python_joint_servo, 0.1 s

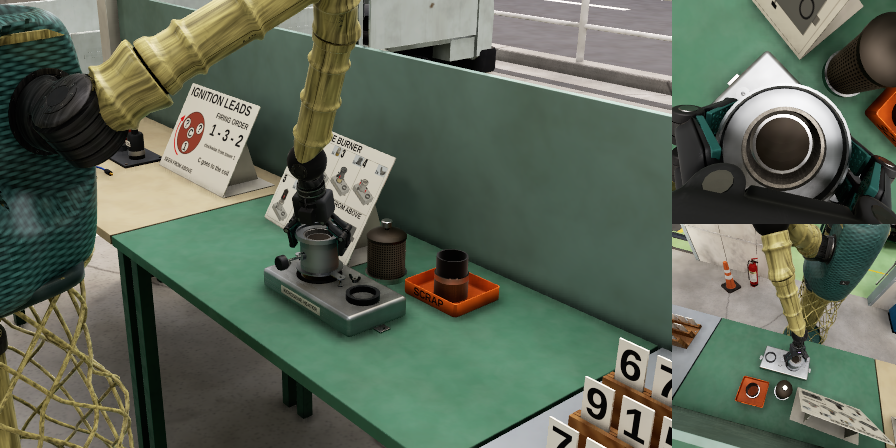R joints 128 29 9 124 -126 -19 -91, 631 -273 123, 27 8 -96, 28 -96 0, 109. Torso joints 800. Base. Camera -747 -1468 909, 71 59 -37, 64 -77 0
arm.servo_j([2.228, 0.499, 0.165, 2.163, -2.207, -0.331, -1.583])
arm.gripper.move(0.109)
torso.move(0.800)
base.move(0.000, 0.000, 0.000)

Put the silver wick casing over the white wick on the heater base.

arm.servo_j([2.223, 0.500, 0.168, 2.161, -2.210, -0.332, -1.583])
arm.gripper.move(0.099)
